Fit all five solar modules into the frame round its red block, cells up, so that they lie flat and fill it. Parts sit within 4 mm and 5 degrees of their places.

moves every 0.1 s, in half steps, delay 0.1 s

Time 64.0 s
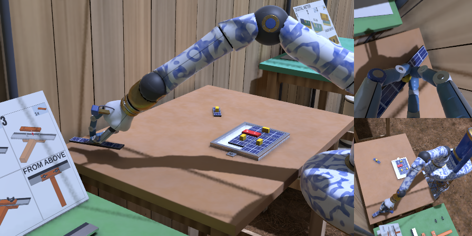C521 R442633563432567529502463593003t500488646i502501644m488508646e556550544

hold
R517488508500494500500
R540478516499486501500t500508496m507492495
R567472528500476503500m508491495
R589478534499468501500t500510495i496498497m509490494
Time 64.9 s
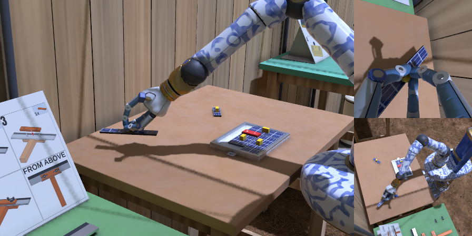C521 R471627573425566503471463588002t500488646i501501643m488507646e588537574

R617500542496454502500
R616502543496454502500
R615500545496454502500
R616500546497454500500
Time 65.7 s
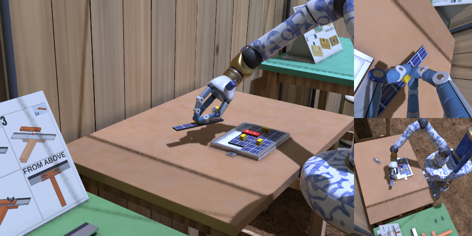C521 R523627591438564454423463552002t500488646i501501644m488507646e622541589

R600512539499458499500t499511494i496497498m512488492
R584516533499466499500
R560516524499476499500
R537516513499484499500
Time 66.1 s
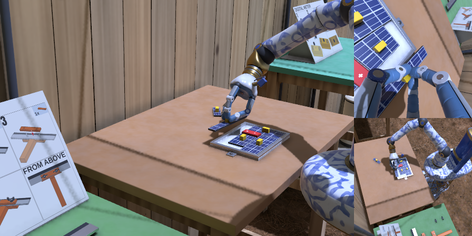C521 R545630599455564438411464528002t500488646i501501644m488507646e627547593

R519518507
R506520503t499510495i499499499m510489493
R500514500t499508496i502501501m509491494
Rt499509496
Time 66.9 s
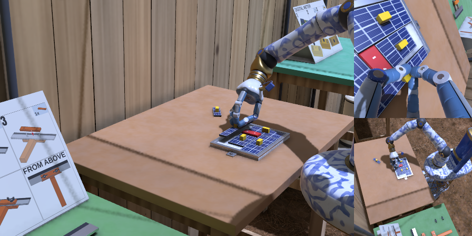C521 R548634600457564436410464525003t500488646i503501644m488508646e626549595

R504506501503496508500
R504508501503498506500
R501510501
R500510500
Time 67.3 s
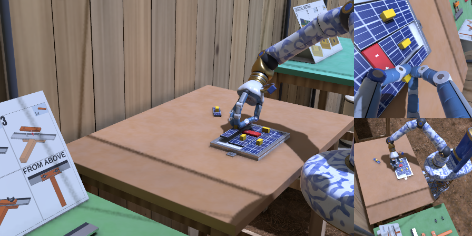C521 R548635600456563436411460522004t500488646i503501644m488508646e628551596

R500510500
R500508500
R500506500
R501506501
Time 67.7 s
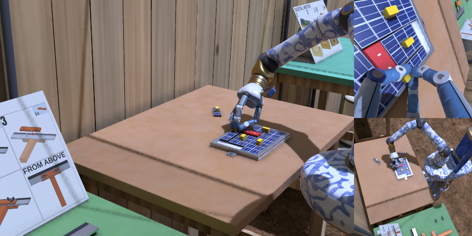C521 R548638600456563437411460522004t500488646i503502644m488508646e627552596

R503504503
R503502503
hold
R500500500
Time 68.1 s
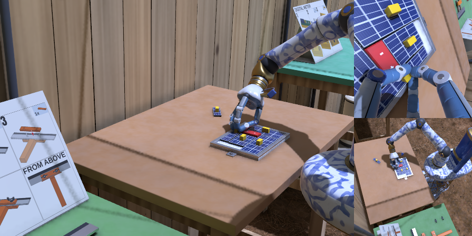C521 R549638601456563437411460522004t500488646i503502645m488508646e628553596

hold
Rt499507496m507492495
Rt500503499m503497498
R500498500t500499500m499500500
Rt500499500i501501500m499501500
Rt500498500i502501500m499501500
Rt500498500i503502500m498501500
Rt500495500i506504501m495502500
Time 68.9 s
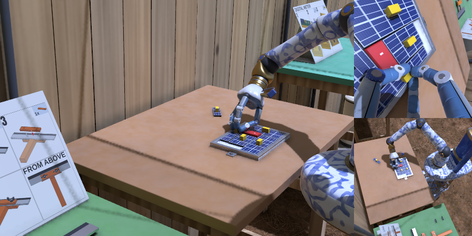C521 R548638600456563437411460522009t500486646i505503645m485509646e628552596

Rt500491500i513507501m493503500
Rt500489500i512507501m495502500
Rt500489501i509505501m499500500
R503500503t500489502
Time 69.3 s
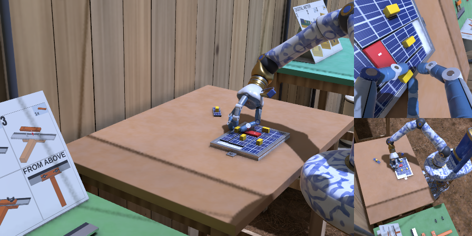C521 R548638600456563436411460522024t500481644i516509646m480512646e627552596

R504490504t500490503i502501501
R504478504t500490503
R502472504t500493502
R499470507500502500500t500498500i505503500m496502500
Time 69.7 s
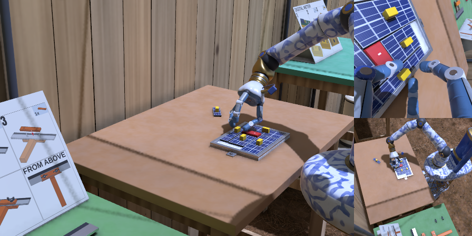C521 R549634601456564437411460522032t500471647i518511646m481511646e628550595

R499466527501512499500i507504500m494504500
R500464547503524497500
R499470562504534496500m496502500
R498480575505542494500
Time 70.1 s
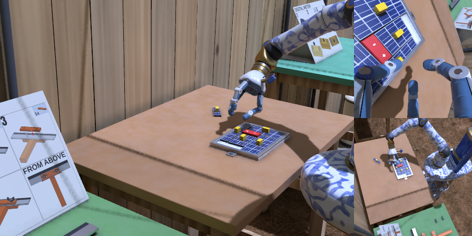C521 R548627611448566446415462536041t500471647i525514646m476514646e630546593

R497488582507548493500
R495494581505548491500
R493500581504546493500
R491506582504548493500
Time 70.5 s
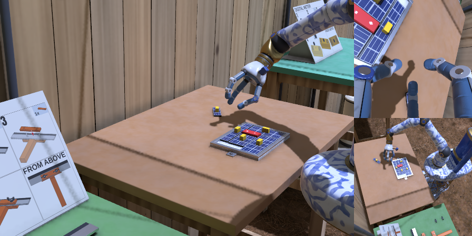C521 R547625630437571469430465562042t500471647i525514647m475514646e630543591

R490512581505548491500
R487516578504548490500
R482522566503542491500
R480526553503536494500
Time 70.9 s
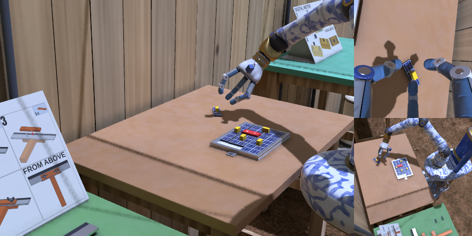C521 R543630648435576495455468583042t500471647i525514647m475514646e625544591

R483522533501526496500
R486516515501518496500
R492510503
hold
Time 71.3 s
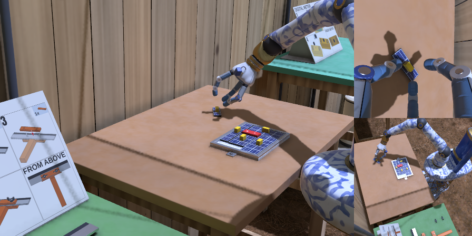C521 R541633652437577502464469588042t500471647i525514647m475514646e621545592

hold
hold
R490508507
R483518515500498500500
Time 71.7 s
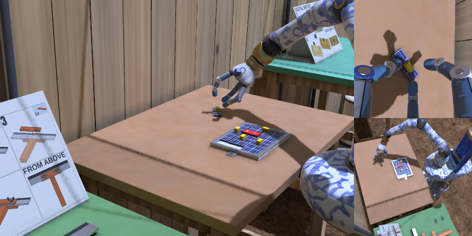C521 R539634653437577502464468588042t500471647i525514647m475514646e620545592

R479526511
R479524505t500503500i498499500m502499500
R483518501t500505500i496498500m504498500
R490512502t500505500
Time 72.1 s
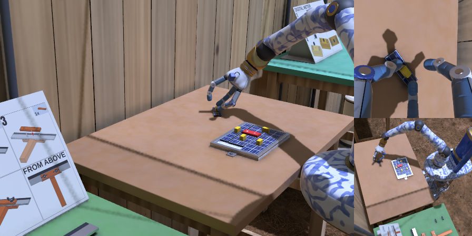C521 R536639654437577501463469587038t500473647i524514647m476514646e617550595

Rt500505500i496498500m504498500
R499502499t500505500i496497500m504498500
R499500499500498500500t500505500i496497500m504498500
R500500500t500505500i496497500m504498500
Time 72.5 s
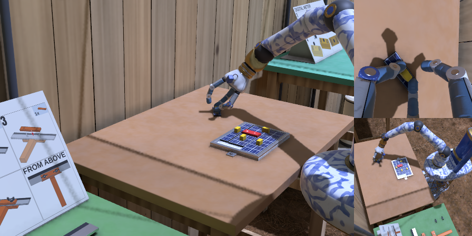C521 R535640654437577501462468587026t500480647i519510647m481511647e616551595

R500502500t500505500i496498500m504498500
Rt500500499i495498500m499500500
R500502500i495498500
Ri495497500
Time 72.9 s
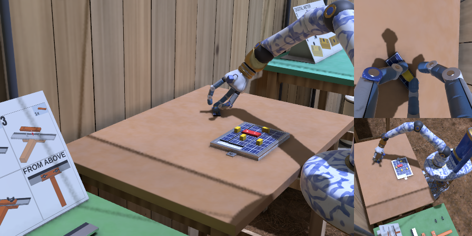C521 R535640654437577501462468587022t500481646i513508647m481512647e616552595

Ri495497500m500499500
Rt500499501i495497500
Ri495497500
Ri495497500
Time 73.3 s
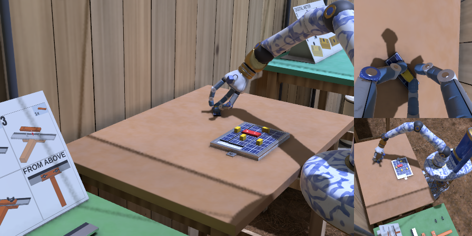C521 R535640654437577501462468587019t500479647i508505647m481512647e616552595

Ri495497500
Rt500505498i495497497m506496498
Rt500510496i491495493m511493495
Rt500513495i488493491m515491493
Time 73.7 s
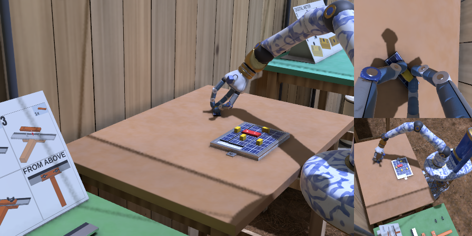C521 R535640654437577501462468587012t500481646i502501645m483511646e616552595

Ri491495494
Rt500507497i497498498m509492495
Rt500507497
hold
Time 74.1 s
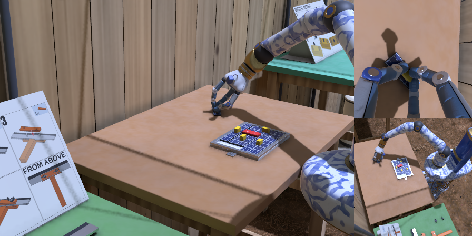C521 R535640654437577501462469587010t500482646i501501644m484511646e616552595

R500494500m508492495
R500486500
R501476499
R501470499
R500472500
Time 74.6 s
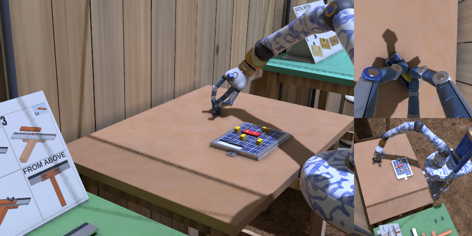C521 R535636654437577501463468587010t500482647i501501644m484511646e616549594

R500478500m508491495
R500488500
Rt500508496i497499499
hold
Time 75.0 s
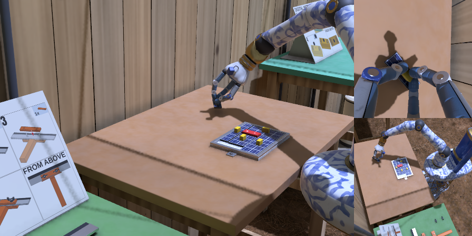C521 R535632654437577501462468587010t500482647i501501644m484511646e616548593

hold
R501490482500494500500
R502482460499488501500
R504476438499478501500
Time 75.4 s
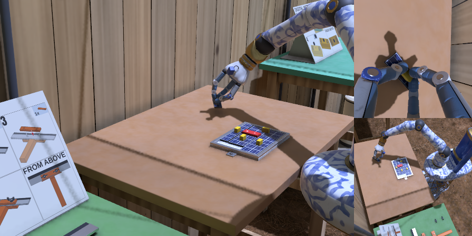C521 R535631651437577499460469586010t500482646i501501644m484511646e618545592

R505476419499470501500i498499499m508490495
R504482402497464500500t500509496i497499498m509489494
R504490391496460502500t500511495i495498497m511488493
R505496387496460502500t500512495m512488493
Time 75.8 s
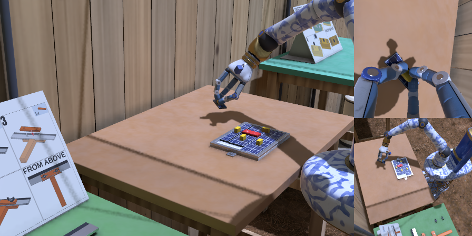C521 R536627632438577484441469575010t500482646i501501644m483510646e622538587

R505498387496460499500m512488492
R504498385496458499500
R504502385497458500500
R504506388497458500500
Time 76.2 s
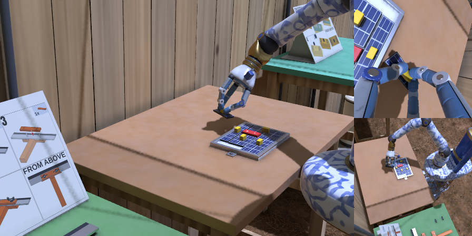C521 R537627603447576463420469551010t500482646i501501644m483510646e623533583

R502508390499458499500
R503512401499464499500
R505516416499470499500
R502514442499478499500
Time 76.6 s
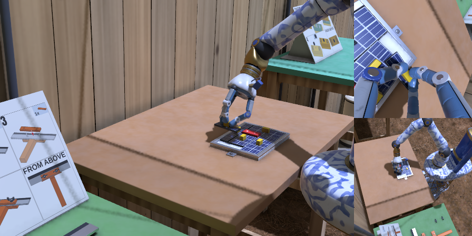C521 R538630581459576450409470528010t500482646i501501644m483510646e620531581

R502514466500486500500
R501518484
R500520494
hold
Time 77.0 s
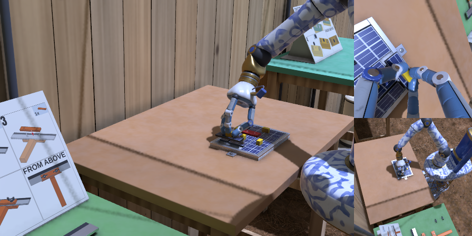C521 R539634576462576447407470523010t500482646i501501644m483510646e619533582

R500502500i497498498
hold
hold
R501502501500498500500
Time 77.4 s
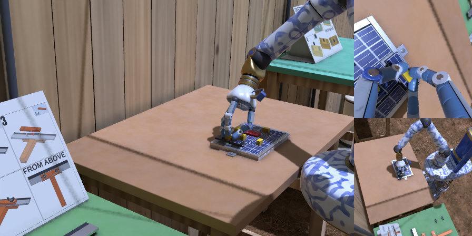C521 R539634576462576447407470522010t500482646i501501644m483510646e619533583

R503504500501496501500
R501506499500496503500
R500508500
R500510500t500512494i497499499m512487492
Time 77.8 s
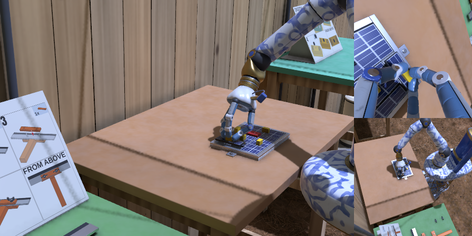C521 R539635576463576446407469520010t500482646i501501644m483510646e619534584

R500510500
R500508500
R500508500
R500506500
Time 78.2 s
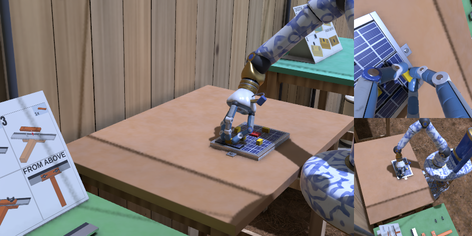C521 R539638576463576446407469520010t500482646i501501644m483510646e618536585

R500504500
Rt500510495i499500499m511488493
R500502500t500509496i501500500m509490495
hold
Rt500510495m510489494
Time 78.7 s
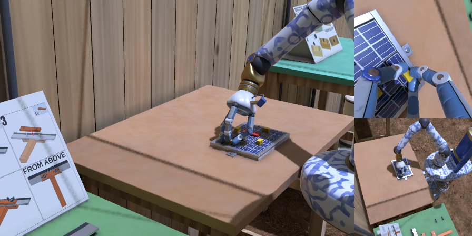C521 R539638576463576447407469520011t500482647i502501644m483511647e618536585

Rt500511495i498499499m511488493
Rt500506498i499499500m506494497
Rt500499500i499500500m500500501
R500498500i501501500m499500500
Rt500498500i502501500m498500500
Rt500498500i503501500m498501499
Rt500497499i503502500m498501499
Rt500492500i513507502m492504500
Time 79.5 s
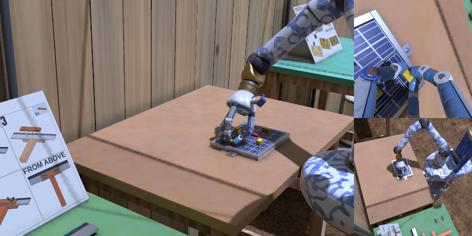C521 R539638576463576446407469520016t500479647i504502644m481512646e618536585

Ri518510502
Rt500497501i516509502m495502501
Rt500499500i510506501m500499500
hold
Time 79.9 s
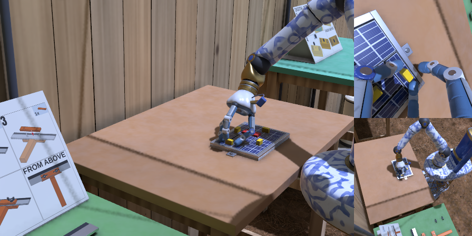C521 R539638576463576446407469520036t500473647i520511646m476515646e618536585

hold
R501494499
R501482499m500499500
R500474500
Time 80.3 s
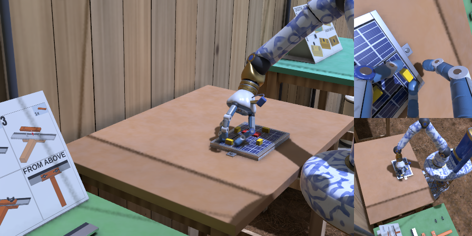C521 R539637576463576446407469520038t500473646i523513647m476514646e619535584

R500474500
R503470497500502500500t500494500i506503500m495503500
R507460496500510500500t500488500i510506500m490506500
R515452490500520500500t500484500i514508500m486508500
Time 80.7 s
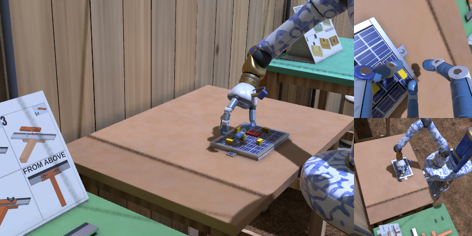C521 R539630575462576447408469522044t500470646i526515647m474515646e621529579

R526450484500528500500t500483500i516509500m485509500
R530456479500532500500t500488500m489507500
R532466478500528500500
R528478482499520501500i503502500
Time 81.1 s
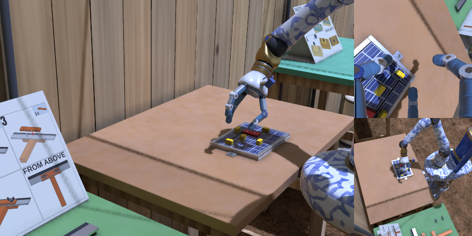C521 R546619571450577459416468543082t500451646i542524647m458524647e629517564

R519488488499514501500
R511494494499508499500
hold
hold
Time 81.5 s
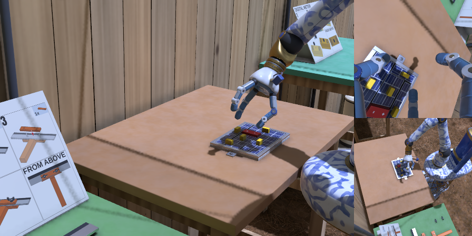C521 R548617570448576462419469549084t500450646i543525647m457525647e631514559

R500500500
hold
hold
hold
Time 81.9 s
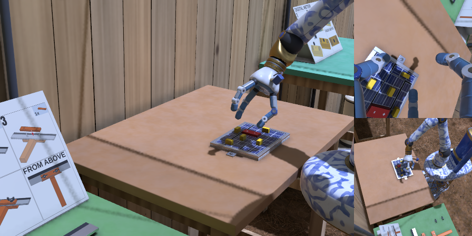C521 R548617570448576462419469549084t500450646i543525647m457525647e631515559

hold
hold
hold
hold
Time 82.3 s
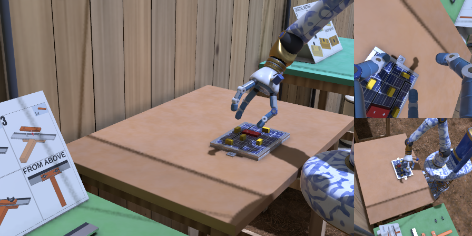C521 R548617570448576462419469549084t500450646i543525647m457525647e631515559

hold
